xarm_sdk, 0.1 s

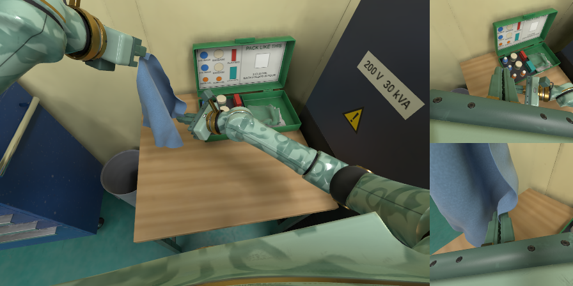R 533 8 210, 58 73 -37, 80 -60 8, 2. L 525 67 452, 68 -40 -61, -57 -81 -11, 2. Base. Head -11 56. Camera 105 -14 687, 55 -11 -83, -20 -98 0
right.set_servo_cartesian([533.4, 8.3, 210.1, 167.7, -67.8, 64.5])
right.set_gripper_position(14)
left.set_servo_cartesian([524.8, 67.2, 452.1, -169.5, -51.5, -43.6])
left.set_gripper_position(13)
base.move(0.0, 0.0, 0.0)
head.move(-11.4, 56.2)

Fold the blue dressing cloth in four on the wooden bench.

right.set_servo_cartesian([522.8, -4.5, 221.4, 163.0, -61.6, 69.6])
right.set_gripper_position(34)
left.set_servo_cartesian([520.2, 72.5, 445.1, -165.0, -47.4, -51.0])
left.set_gripper_position(33)
base.move(-0.1, 0.1, 0.0)
head.move(-11.3, 56.2)
